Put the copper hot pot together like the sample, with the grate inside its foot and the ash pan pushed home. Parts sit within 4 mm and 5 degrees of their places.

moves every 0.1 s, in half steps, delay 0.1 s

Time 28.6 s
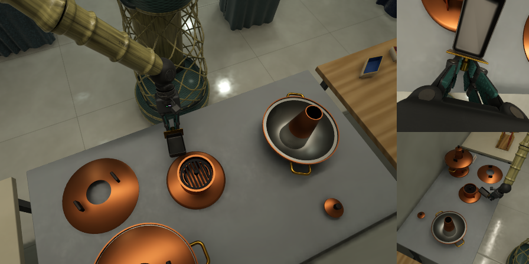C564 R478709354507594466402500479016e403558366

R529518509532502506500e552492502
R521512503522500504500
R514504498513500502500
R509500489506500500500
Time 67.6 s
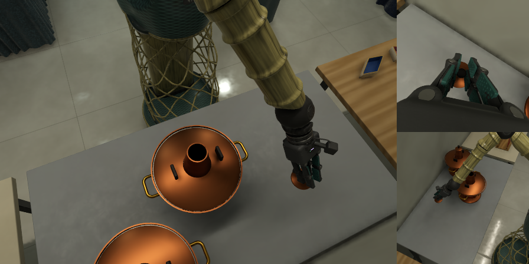C564 R575668298539579452422500437019e477531353

R408444538500508500500
R408444538501508502500e419438523
R407444536501508502500
R406448535501510502500
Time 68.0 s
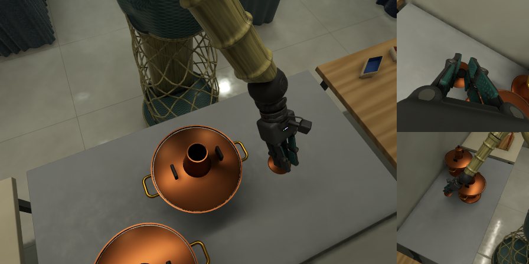C564 R555656306536579450419500442019e459518357

R403450535501510502500
R401452536501510502500
R401456533500508500500
R400460532500508500500e410460539
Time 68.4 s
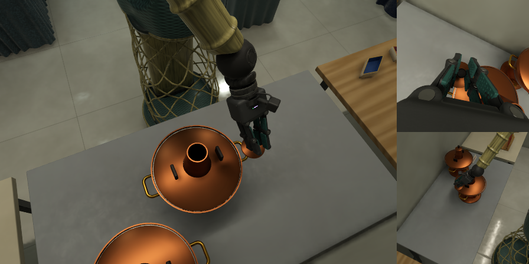C564 R534645314533579448415500448019e440507365

R396462530501510502500e409464542
R397464529500510503500
R399468527500508503500
R409472524501508502500
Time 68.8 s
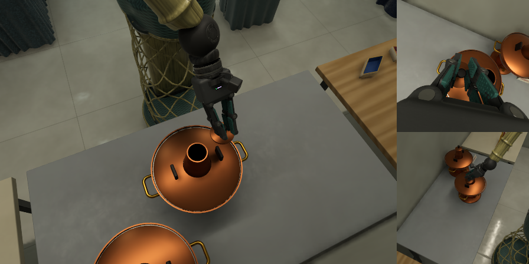C564 R509637320529579446411500454019e420500374

R432480517
R458488510500504500500
R481496506
R493498501
